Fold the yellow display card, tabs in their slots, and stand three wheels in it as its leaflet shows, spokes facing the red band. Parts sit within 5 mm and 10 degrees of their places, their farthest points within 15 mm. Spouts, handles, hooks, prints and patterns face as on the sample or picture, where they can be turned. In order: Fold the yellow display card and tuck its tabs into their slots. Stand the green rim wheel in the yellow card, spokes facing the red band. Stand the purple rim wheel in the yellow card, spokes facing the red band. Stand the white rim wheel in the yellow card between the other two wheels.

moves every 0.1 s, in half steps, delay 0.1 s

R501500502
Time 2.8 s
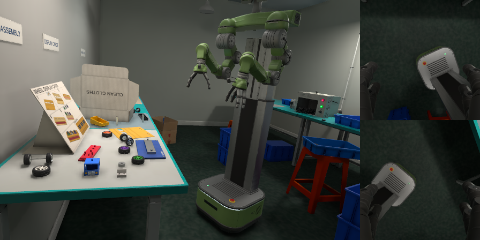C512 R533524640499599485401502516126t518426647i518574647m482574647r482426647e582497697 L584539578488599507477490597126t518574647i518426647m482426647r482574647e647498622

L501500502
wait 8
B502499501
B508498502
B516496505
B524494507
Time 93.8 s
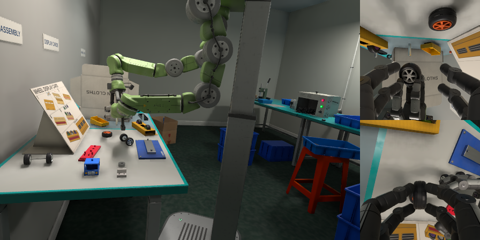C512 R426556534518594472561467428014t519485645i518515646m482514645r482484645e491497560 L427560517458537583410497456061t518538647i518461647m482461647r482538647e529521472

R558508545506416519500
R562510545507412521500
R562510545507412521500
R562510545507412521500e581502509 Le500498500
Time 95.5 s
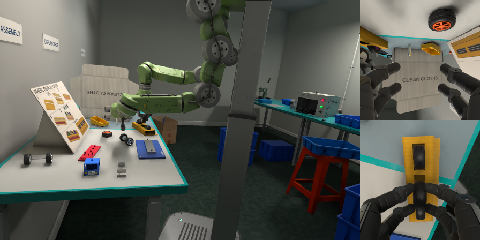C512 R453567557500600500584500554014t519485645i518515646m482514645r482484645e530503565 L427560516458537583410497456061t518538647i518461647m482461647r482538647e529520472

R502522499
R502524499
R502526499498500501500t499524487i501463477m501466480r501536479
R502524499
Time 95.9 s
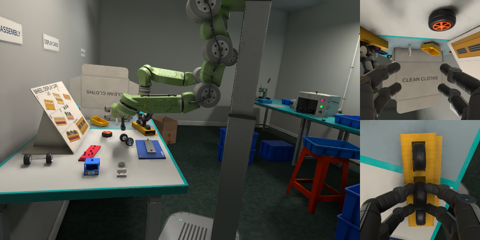C512 R454572557500600500584500554014t519485645i518515646m482514645r482484645e530505565 L427560516458537583410497456061t518538647i518461647m482461647r482538647e529520472

R503524501i501463477m501467480r501536479
R503516501i501463477m501466480r501536479
R502510499i501463477m501466480r501536479
R502504499
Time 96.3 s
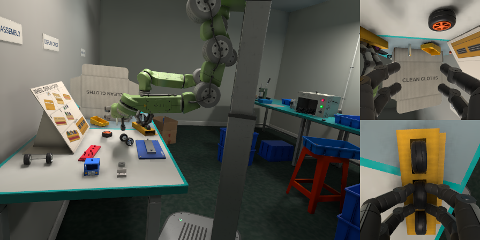C512 R454577557500600500584500554014t518485645i518515646m482514645r482484645e530506565 L427560516458537583410497456061t518538647i518461647m482461647r482538647e529520472

hold
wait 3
Rt500513495i501480491m501482492r501520492
Rt500499500i500499500m500499500r500501500
Ri500501500m500501500r500499500
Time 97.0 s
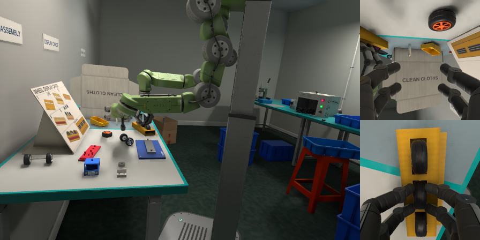C512 R454578556500600500584500554014t518485645i518515646m482515645r482484646e530506565 L427560516458537583410497456061t518538647i518461647m482461647r482538647e529520472

Rt500499500i500501500m500501500r500499500
Rt500499499i500501499m500501499r500499499
Rt500498500i500502500m500502500r500498500
Rt500490500i500510500m500510500r500491500
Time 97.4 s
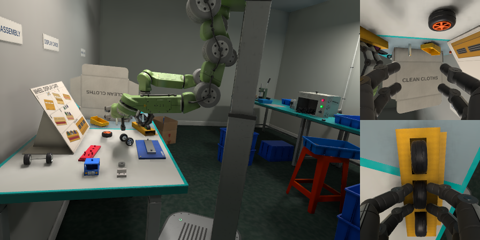C512 R454578556500600500584500554020t518482645i518518646m482517645r482482646e530506565 L427560516458537583410497456061t518538647i518461647m482461647r482538647e529520472

Rt500485501i500515501m500515501r500486501
Rt500483501i500517501m500518501r500483501
Ri500512500r500488500
hold
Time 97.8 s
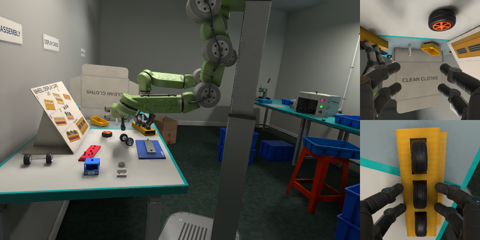C512 R454578556500600500584500554052t518465646i518534647m482533647r482466647e530506565 L427560516458537583410497456061t518538647i518461647m482461647r482538647e529520472

hold
hold
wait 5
R502496499
R502488499
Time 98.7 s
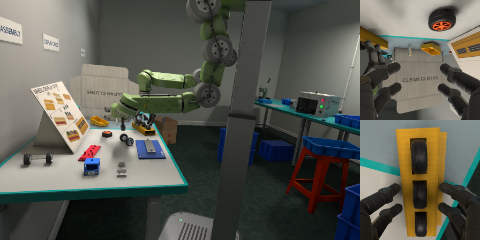C512 R454577556500600500584500554060t518462647i518538647m482538647r482462646e530506565 L427560516458537583410497456061t518538647i518461647m482461647r482538647e529520472

R503474501
R504460500
R510444501498500505500
R518430504498500513500
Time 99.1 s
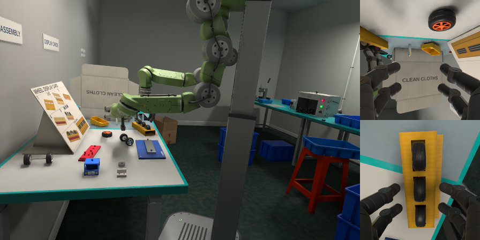C512 R454571556499600499584501554060t518462647i518538647m482538647r482462646e531505565 L427560516458537583410497456061t518538647i518461647m482461647r482538647e529520472

R527426503498500517500
R531430503498500522500
R530442504497500520500
R523460503499500514500
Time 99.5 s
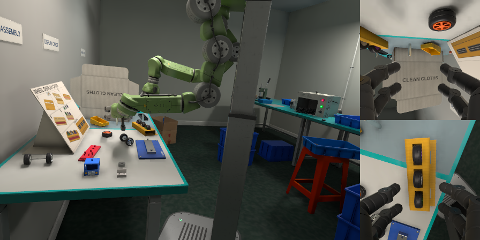C512 R459556557485599498583514553060t518462647i518538647m482538647r482462646e543502566 L427560516458537583410497456061t518538647i518461647m482461647r482538647e529520472

R513476502500500509500
R504492500
hold
hold
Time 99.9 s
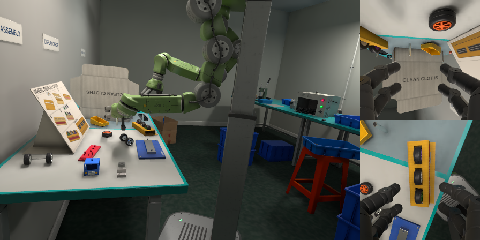C512 R461551557479598498582519553060t518462647i518538647m482538647r482462646e550501567 L427560516458537583410497456061t518538647i518461647m482461647r482538647e529520472

hold
hold
hold
hold
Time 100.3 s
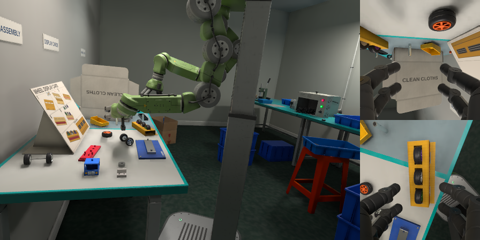C512 R461551557479598498582519553060t518462647i518538647m482538647r482462646e550501567 L427560516458537583410497456061t518538647i518461647m482461647r482538647e529520472

hold
hold
hold
hold
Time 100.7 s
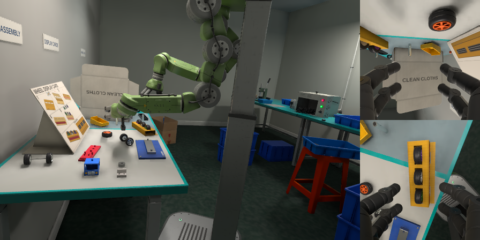C512 R461551557479598498582519553060t518462647i518538647m482538647r482462646e550501567 L427560516458537583410497456061t518538647i518461647m482461647r482538647e529520472

done
